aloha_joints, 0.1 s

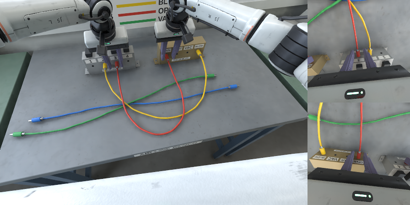R joints 78 19 -77 63 -113 81 -141, 643 -131 67, 25 2 -97, -7 100 0, 36. L joints 91 15 -101 67 -98 73 -119, 620 93 67, 25 3 -97, -11 99 0, 36. Torso joints 393. Base. Head -7 57. Camera 140 -8 498, 54 -6 -84, -12 -99 0
[1.580, 0.266, -1.762, 1.169, -1.714, 1.271, -2.086, 0.28, 1.359, 0.334, -1.347, 1.106, -1.977, 1.416, -2.462, 0.28, 0.393, 0.000, 0.000, 0.000, -0.120, 1.000]

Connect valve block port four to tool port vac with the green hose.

[1.617, 0.315, -1.759, 1.253, -1.711, 1.318, -1.968, 0.28, 1.384, 0.352, -1.340, 1.146, -1.981, 1.470, -2.336, 0.28, 0.393, 0.000, 0.000, 0.000, -0.119, 0.998]
